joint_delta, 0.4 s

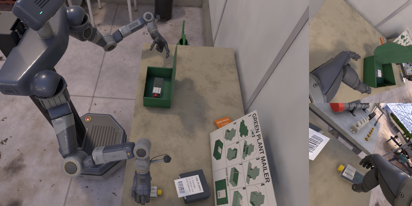R joints 62 54 -65 83 11 -105 84, 481 -490 53, 0 0 -100, 5 -100 0, 70, tips 15 4 124, 21 89 125, 4 89 125, -12 90 121, -27 89 109. L joints 62 42 -32 66 83 -97 24, 494 331 105, -11 -96 -27, -88 -3 47, 96, tips 15 12 123, 23 -105 124, 6 -106 126, -10 -40 66, -21 -39 59. Torso joints 532. Base. Camera 519 -728 1119, -2 55 -83, 100 6 1

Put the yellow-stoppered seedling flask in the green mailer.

R503468485479476539511496t500502500i500497500m500499501r500498500l500501499 Lt500500500r500500500l500500500 B500500500
